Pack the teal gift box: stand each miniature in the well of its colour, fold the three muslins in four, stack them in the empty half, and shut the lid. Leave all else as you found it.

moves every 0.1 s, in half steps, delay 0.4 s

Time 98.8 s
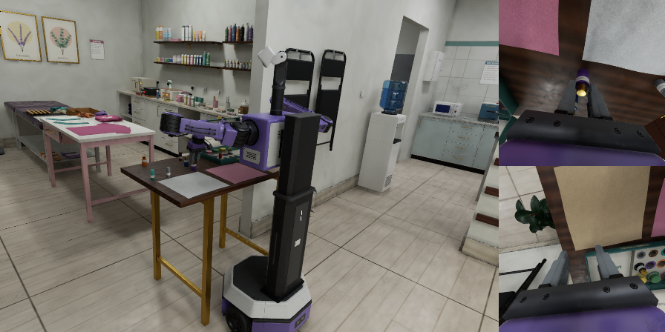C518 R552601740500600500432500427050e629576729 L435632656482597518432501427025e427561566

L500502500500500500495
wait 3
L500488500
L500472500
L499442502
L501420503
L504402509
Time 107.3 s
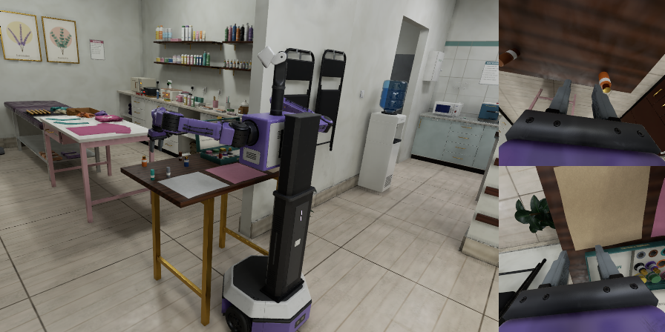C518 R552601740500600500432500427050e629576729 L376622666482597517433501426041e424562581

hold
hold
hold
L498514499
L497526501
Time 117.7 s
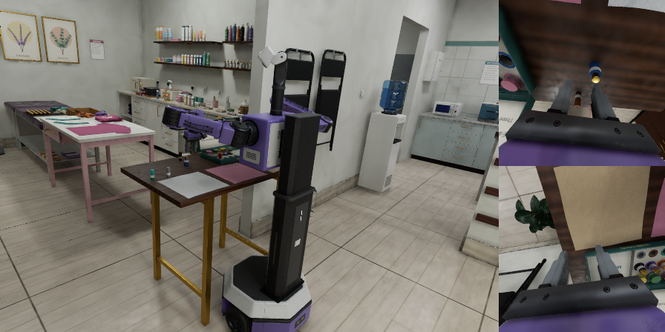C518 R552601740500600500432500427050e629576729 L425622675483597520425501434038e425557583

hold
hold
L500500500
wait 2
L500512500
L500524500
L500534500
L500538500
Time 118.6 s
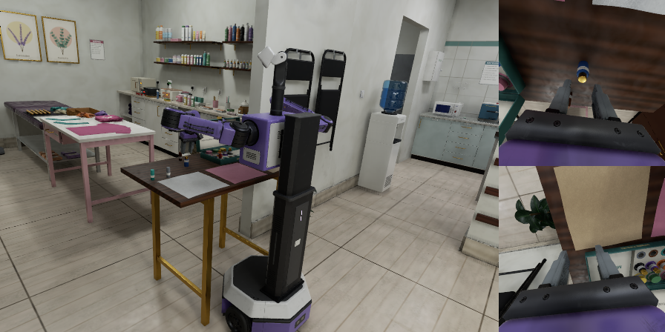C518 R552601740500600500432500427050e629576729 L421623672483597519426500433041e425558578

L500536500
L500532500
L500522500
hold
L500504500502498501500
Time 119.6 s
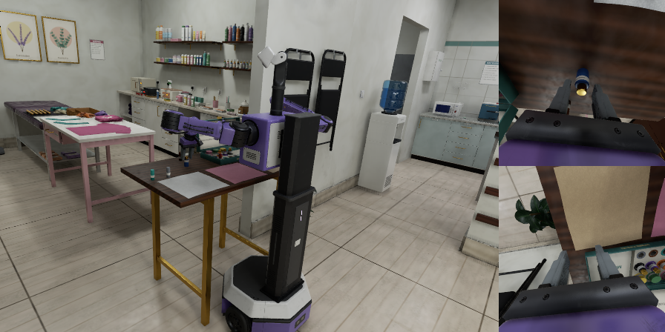C518 R552601740500600500432500427050e629576729 L421632672483597519426500433041e425561579

L500500500500500500495
hold
L500500500500500500495
hold
L500500500500500500495
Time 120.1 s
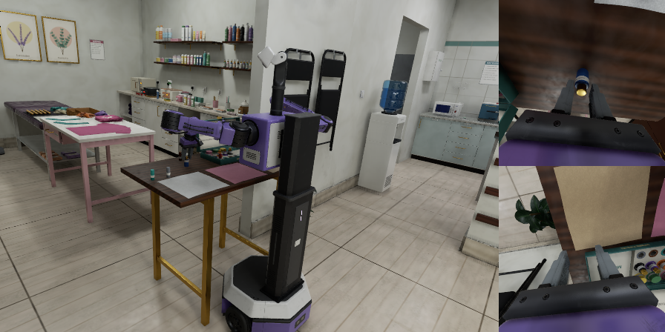C518 R552601740500600500432500427050e629576729 L421632672483597520426501433026e425561579

hold
L500500500500500500495
hold
hold
hold
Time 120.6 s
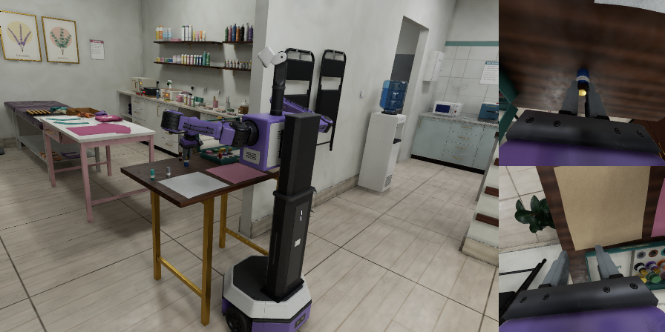C518 R552601740500600500432500427050e629576729 L421632672483596520426501433017e425561579

hold
L500488500
L500472500e501496498
L500446500e503486495
L502424501e505476491
L504406505e506468497
L511404513
L534428534498502499500
L557458558498504499500
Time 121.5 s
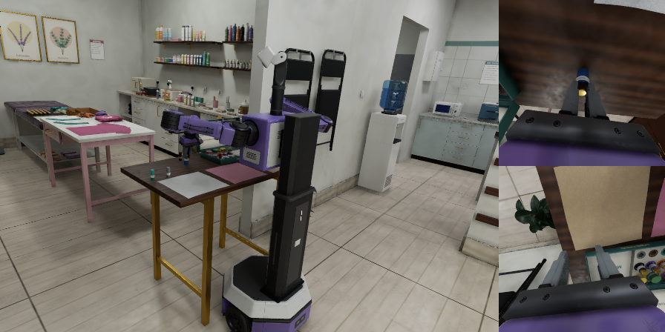C518 R552601740500600500432500427050e629576729 L421628672483597520426501433017e425560579

L577486577500506500500e508472586
L585498587500506500500e511480594
L587504587502506501500e515488599
L586504585500506500500e521488600
L585504587502506501500e528490601
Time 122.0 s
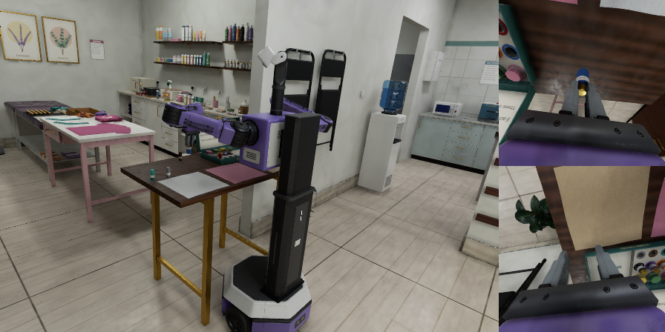C518 R552601740500600500432500427050e629576729 L426612676483597519426500433017e426553582

L585504587500506500500e533492599
L583506583500506500500e536498594
L576508575501506498500
L558520556503506499500
L538530539
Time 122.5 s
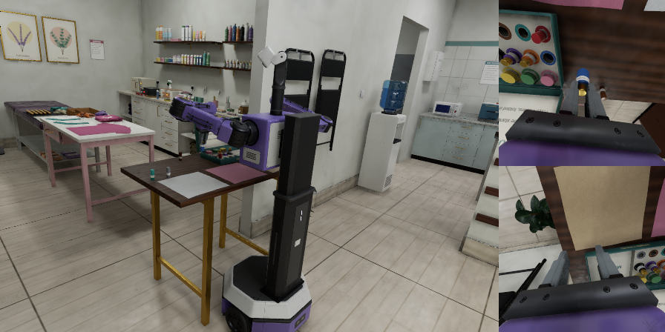C518 R552601740500600500432500427050e629576729 L443612694484597520423500436017e429549603

L519544519
L507550508
L502548501e497526510
L500540500
L501526498
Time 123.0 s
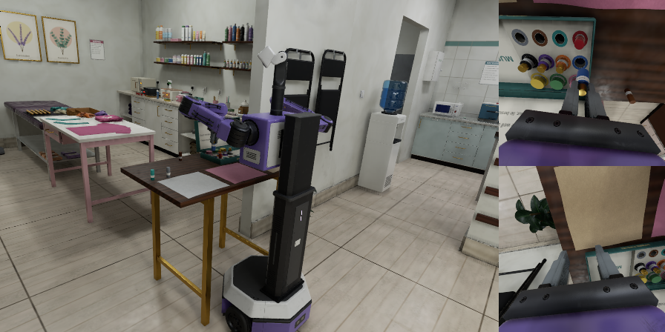C518 R552601740500600500432500427050e629576729 L457615708485597520420500439017e436549619

hold
hold
hold
L500500500
hold
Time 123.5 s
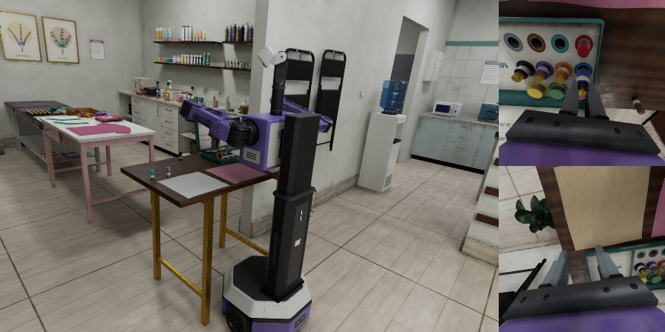C518 R552601740500600500432500427050e629576729 L458624709485597521420500440017e436553622

hold
L500502500
L500504500
L500510500
L500514500
L500516500
L500518500
L500518500
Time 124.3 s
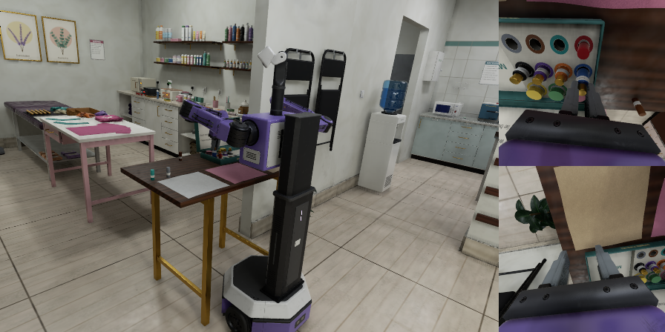C518 R552601740500600500432500427050e629576729 L458625709485597521420500440017e436554622

L500518500
L500516500
L500512500
L500508500
hold
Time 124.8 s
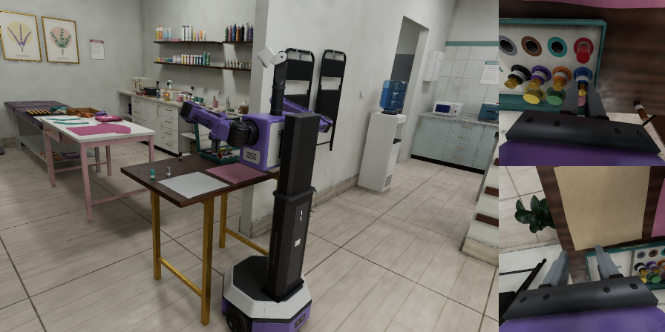C518 R552601740500600500432500427050e629576729 L458629709485597521420500440017e436555622

hold
hold
L500500500500500500511
hold
hold
hold
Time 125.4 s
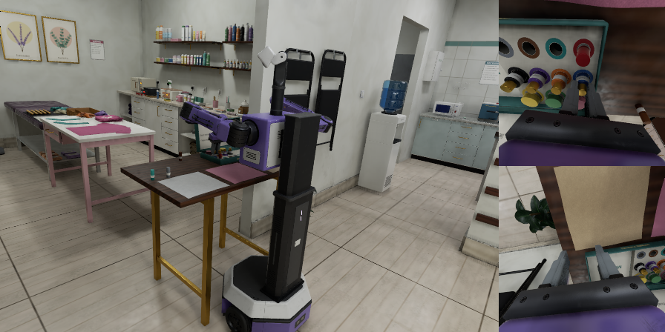C518 R552601740500600500432500427050e629576729 L458631709485597521420500440017e436556623

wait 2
L499486497e497500496
L497472496
L491456484
L481450467500498500500
L465460438499496502500e473476436
L451478414500494500503e463486412
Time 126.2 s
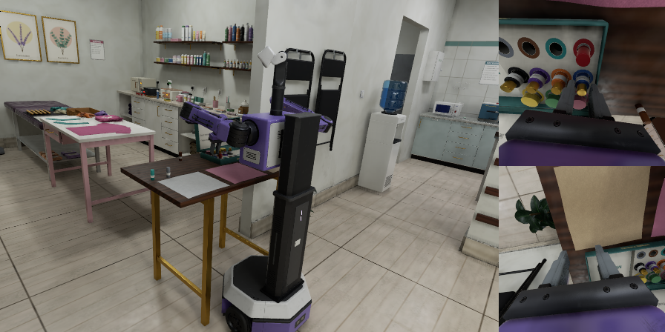C518 R552601740500600500432500427050e629576729 L458630709485597521420500440028e436556623

L439492397498494499500e459496394
L435500388498494499500e462502384
L436500386498494499500e469506379
L436500386499494502503e478508377
L436502386499492502500e485516376
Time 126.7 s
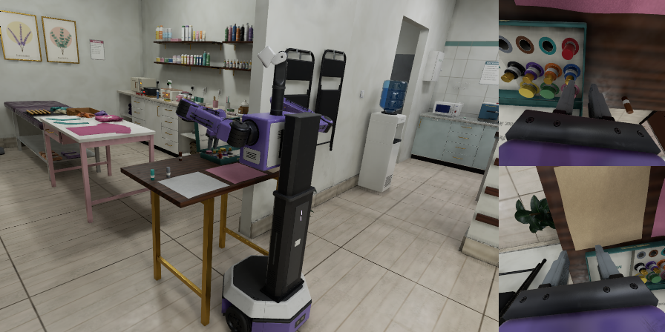C518 R552601740500600500432500427050e629576729 L454622701484596521421500438030e432552613

L433502387497492501500e492522375
L433502387498492499500
L433502387498494499500
L436500386498494499500
L436500386498494499503
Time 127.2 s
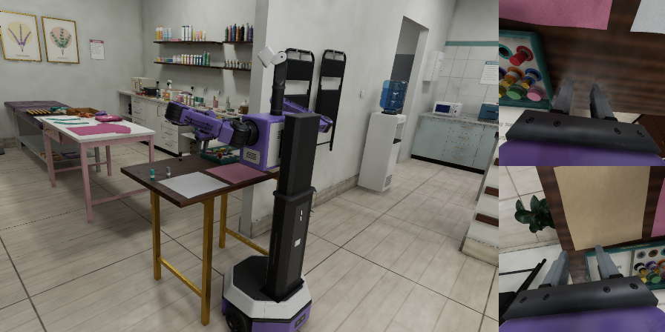C518 R552601740500600500432500427050e629576729 L441622679483596520424500435034e426553588

L436502386498492499500
L434502385499492502500
L436502386499492502500
L435500388497494501503
L438502392498494499500
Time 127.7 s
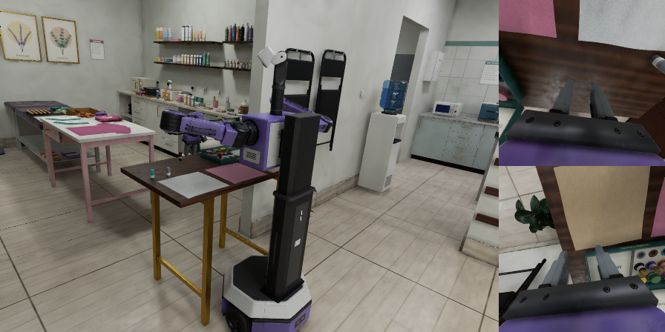C518 R552601740500600500432500427050e629576729 L427622656483597519427501432037e428559562

L442502401498494499500
L455508424
L469512447
L483510473
L493506487
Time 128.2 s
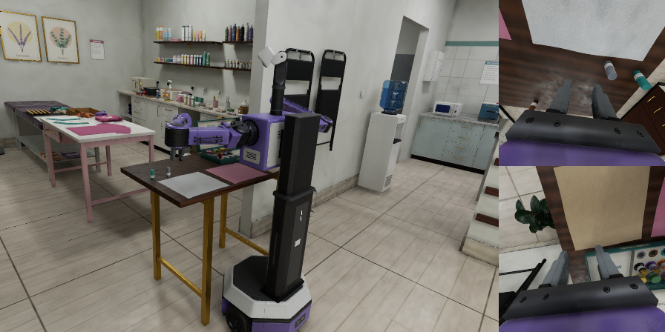C518 R552601740500600500432500427050e629576729 L414622633482597518430500428040e439569540

hold
hold
hold
L500510500500498500500
L499520502
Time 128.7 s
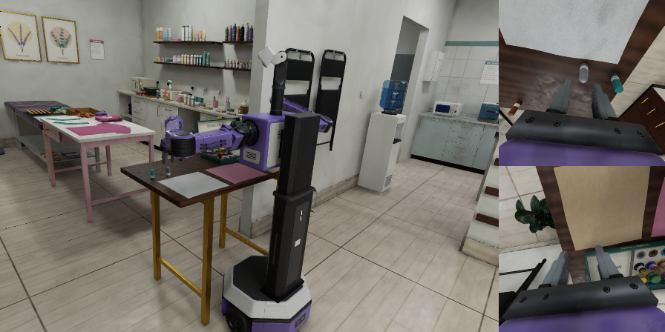C518 R552601740500600500432500427050e629576729 L408624622481597518432500427040e445575533

L500530500
L500532500
L500534500
L500532500
L500532500
L500526500
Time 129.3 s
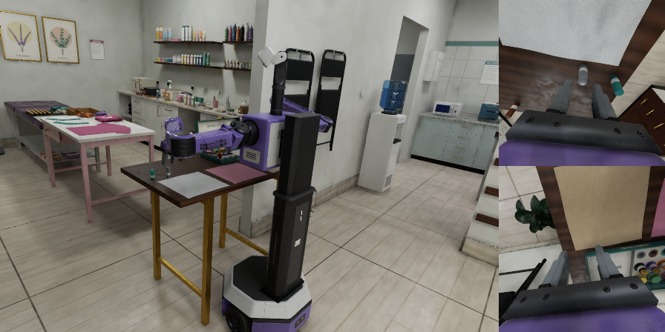C518 R552601740500600500432500427050e629576729 L408626622481597517432500426040e445575533

L500518500
hold
hold
L500500500500500500495
hold
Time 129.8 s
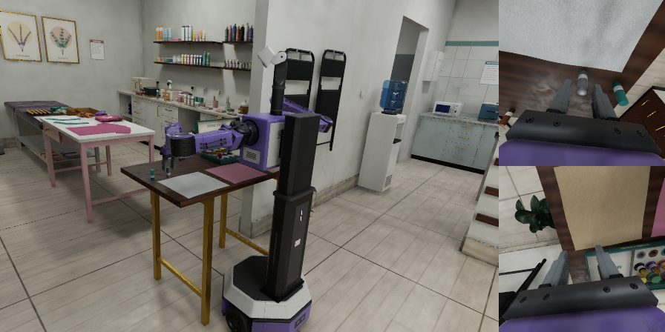C518 R552601740500600500432500427050e629576729 L408633622481597517432500426040e445575533

hold
L500500500500500500495
hold
L500500500500500500495
hold
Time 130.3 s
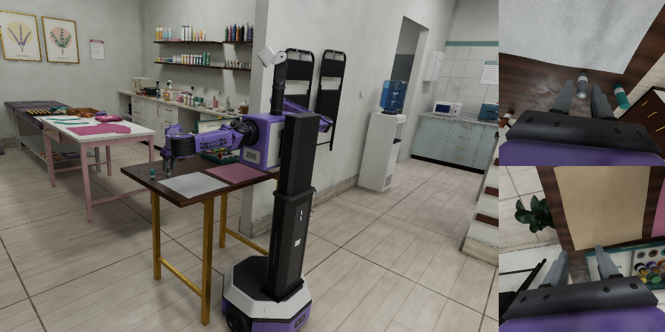C518 R552601740500600500432500427050e629576729 L408634622481597517432500426035e445575533

L500500500500500500495
hold
L500500500500500500495
hold
hold
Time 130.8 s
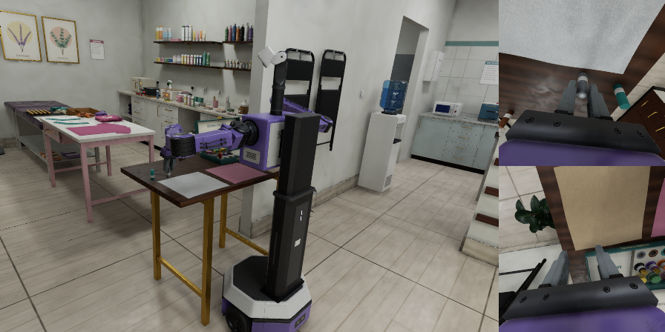C518 R552601740500600500432500427050e629576729 L408634622481597517432500426025e445575533

hold
L500500500500500500495
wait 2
L500486500
L500470500
L500442500
L502420501
L507404508
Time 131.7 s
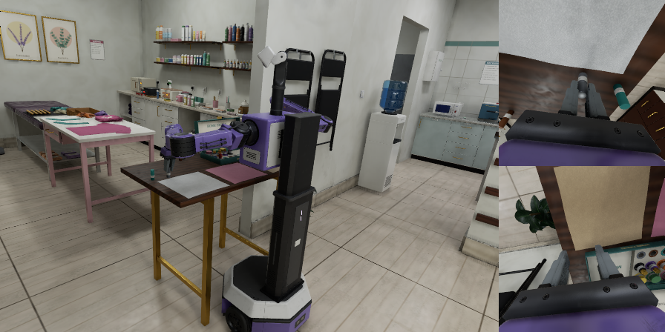C518 R552601740500600500432500427050e629576729 L408634622481597517432500426018e445575533

L516404520500502500500
L539430546500506500500
L559462572500508500500
L574488590500510500500
L581498598500510500500e448452576
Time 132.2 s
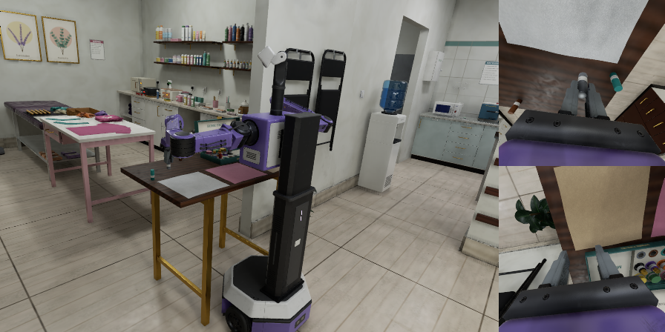C518 R552601740500600500432500427050e629576729 L408620623481597518432500426018e445575533

L583502599500510500500
L583504599500510500500
L582504601503510499500
L582502601503510499500
L585502600503510499500e471454614
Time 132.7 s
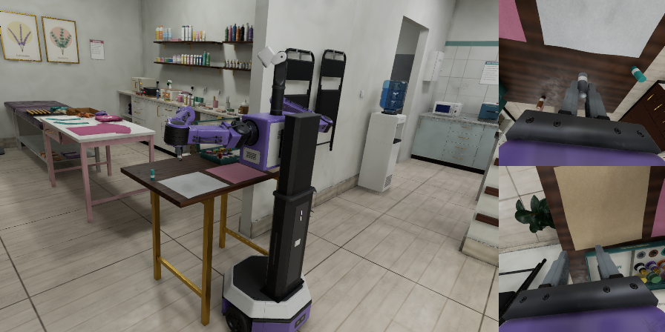C518 R552601740500600500432500427050e629576729 L421613638482597518428499430018e437566543

L585502600501510498500e478458622
L585502600501510498500e486464624
L582502601503510499500e496466627
L582502601503510499500e504472627
L582502601502510501500e512476626
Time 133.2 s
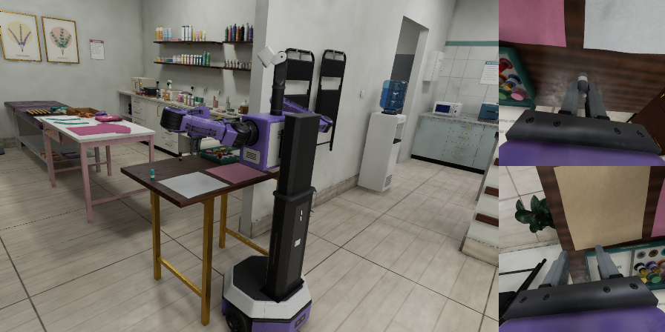C518 R552601740500600500432500427050e629576729 L438614658483597519424499435018e428555564

L582502601502510501500e520482624
L585502600501510498500e530486623
L584502602501512498500e536492619
L584502602503510499500e542498616
L582502601503510499500e549504612
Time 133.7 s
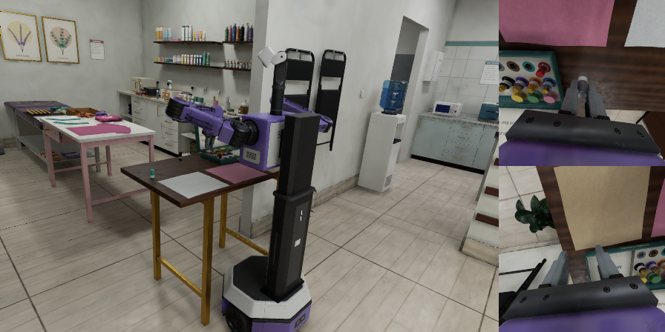C518 R552601740500600500432500427050e629576729 L455614679484597520420499441018e427548590

L582502601503510499500e556506607
L582500601503510499500e562508601
L582502601502510501500e568512598
L580502597502510501500e572514591
L574504590502510501500e570520581
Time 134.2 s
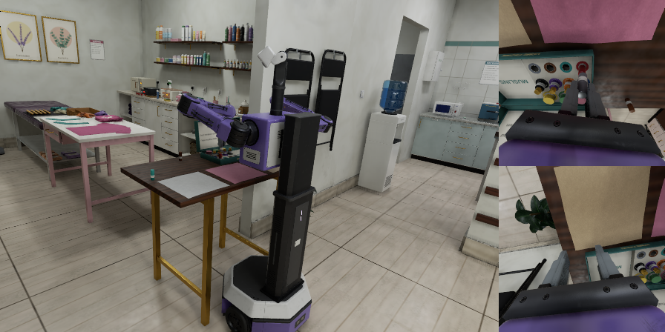C518 R552601740500600500432500427050e629576729 L472615699486597521416499446018e435546615

L559514572503508499500e558526565
L541528554503506499500
L521542532
L509550514
L500550504
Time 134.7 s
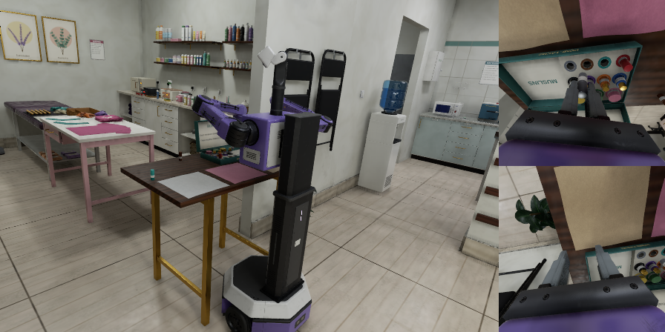C518 R552601740500600500432500427050e629576729 L488616719487597522412499452018e449549635

L500544500
L500528500
L500514500
hold
hold
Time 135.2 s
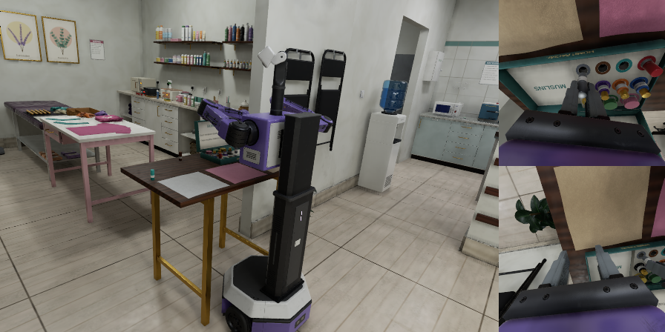C518 R552601740500600500432500427050e629576729 L492624724488597523411500454018e455554642

hold
Le495508497
L501502498
L501508498
L499512497
L498516499
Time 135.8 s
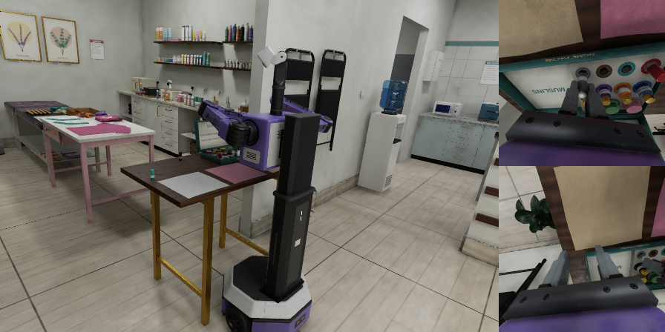C518 R552601740500600500432500427050e629576729 L492627724488596523411500454018e455555642

L500518500
L500518500
L500518500
L500516500
L500516500
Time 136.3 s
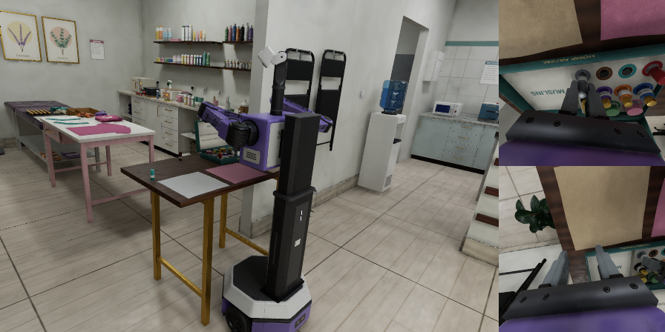C518 R552601740500600500432500427050e629576729 L492629724488597523411500454018e454557642

hold
hold
hold
hold
L500500500500500500511
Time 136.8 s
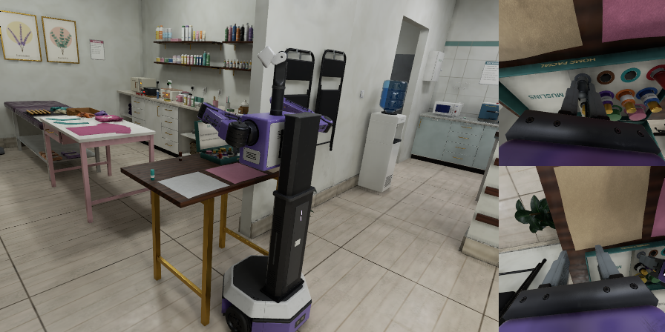C518 R552601740500600500432500427050e629576729 L492632724488597523411500454018e454558643

hold
hold
hold
hold
hold
L499488497
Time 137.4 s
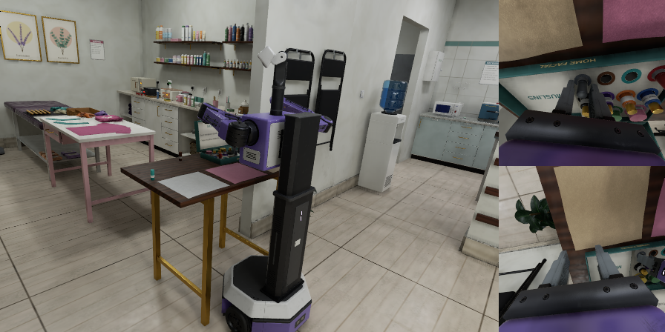C518 R552601740500600500432500427050e629576729 L492633724488597523411500454029e455559643

L499472497
L496450495e492480489
L489440492500500500503
L461446479
L434464462e448480449
L409482449e433490435
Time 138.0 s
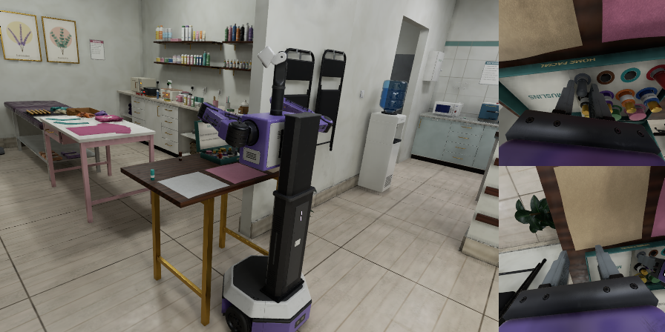C518 R552601740500600500432500427050e629576729 L492631724488596523411500454029e454558643

L398492441e427498425
L393496438e430500419
L393498438498500499504e436502416
L393498438e442504414
L393498438e449506414
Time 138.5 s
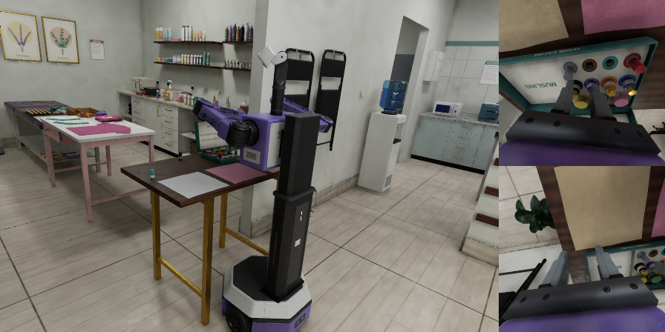C518 R552601740500600500432500427050e629576729 L483622719488596524411500454032e447553636

L393498438e453512414
L393498438499500502503e459514412
L391498441e466514416
L387498448e473514424
L384500463498492499500e480516439
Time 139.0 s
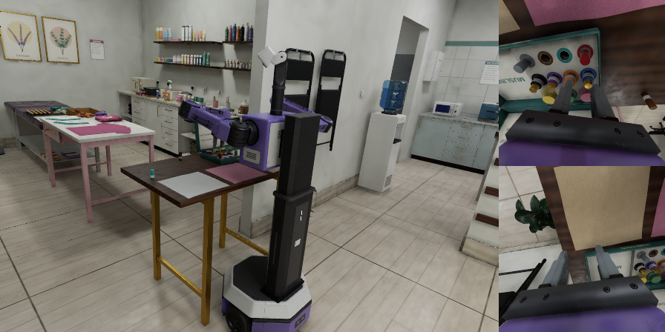C518 R552601740500600500432500427050e629576729 L461621706488597523411500454036e434554618

L381502477498484499500
L378504496500474500500
L377504509500470500500
L384504517500470500500e502512522
L395504518499472502500e504516527
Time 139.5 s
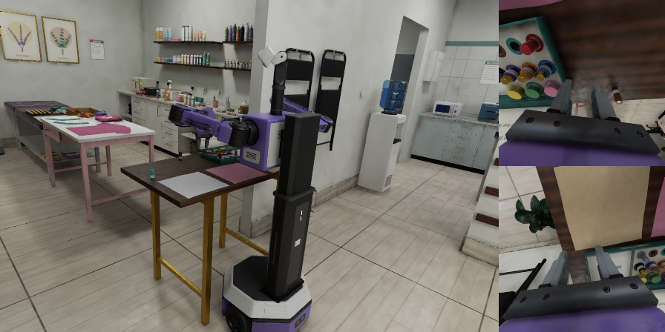C518 R552601740500600500432500427050e629576729 L439621695488596523411500454039e427557601

L421510517499478502500e505514525
L446512512
L474510506502492501500
L489506503
hold
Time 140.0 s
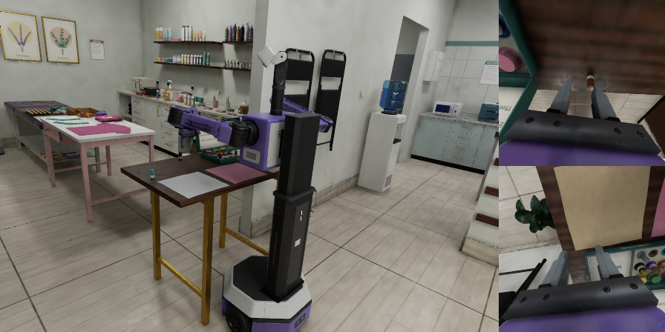C518 R552601740500600500432500427050e629576729 L414622696485597520422500438039e426559602

hold
hold
L500508500
L500518500
L500528500
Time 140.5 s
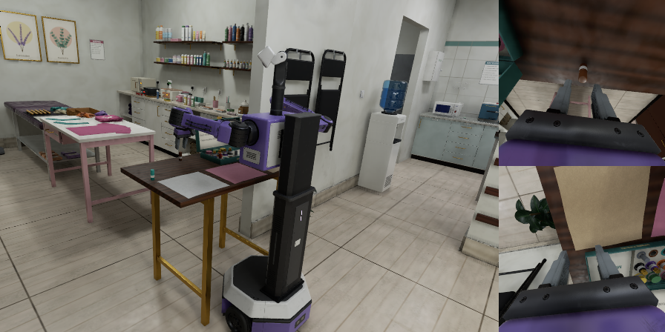C518 R552601740500600500432500427050e629576729 L407624698483597519426500433039e427561604

L500534500
L500534500
L500532500
L502530501
L500528500e499516502
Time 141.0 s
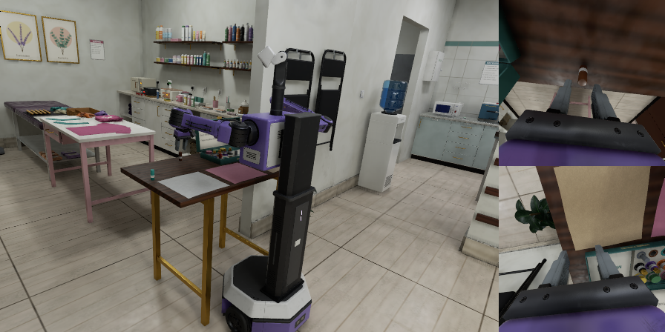C518 R552601740500600500432500427050e629576729 L407627698483597519426500433039e427561604

Le499512502
hold
L500502500
L501500498500502500495
hold
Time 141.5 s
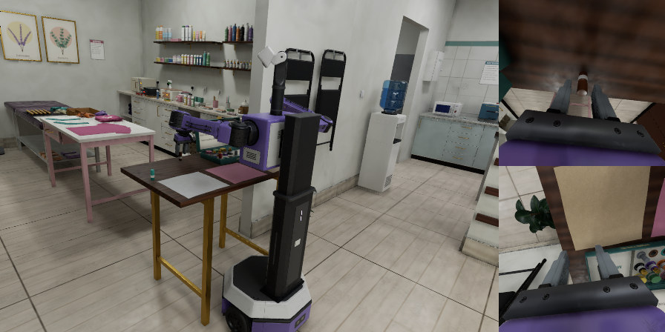C518 R552601740500600500432500427050e629576729 L407633698483597519426500433039e427564605

L500500500500500500495
hold
L500500500500500500495
hold
L500500500500500500495
